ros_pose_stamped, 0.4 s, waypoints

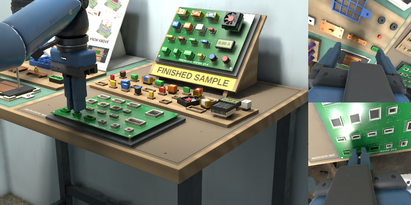R 324 -162 864, -1 0 -100, -9 -100 0, 11. L 532 174 957, 9 -1 -100, 14 -99 2, 94. Base. Camera -413 -874 1217, 78 53 -33, 56 -83 -2
right_pose: {position: {x: 0.3240, y: -0.1623, z: 0.8639}, orientation: {x: 0.999, y: -0.043, z: -0.002, w: 0.001}}
right_gripper: {position: 0.0108}
left_pose: {position: {x: 0.5321, y: 0.1742, z: 0.9565}, orientation: {x: 0.997, y: 0.070, z: 0.043, w: 0.006}}
left_gripper: {position: 0.0940}
base: {forward: 0.0000, left: 0.0000, turn_left: 0.000}

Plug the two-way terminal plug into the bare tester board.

right_pose: {position: {x: 0.3230, y: -0.1623, z: 0.8556}, orientation: {x: 0.999, y: -0.043, z: -0.002, w: 0.001}}
right_gripper: {position: 0.0000}
left_pose: {position: {x: 0.5322, y: 0.1742, z: 0.9565}, orientation: {x: 0.997, y: 0.070, z: 0.043, w: 0.006}}
base: {forward: 0.0000, left: -0.0001, turn_left: 0.000}
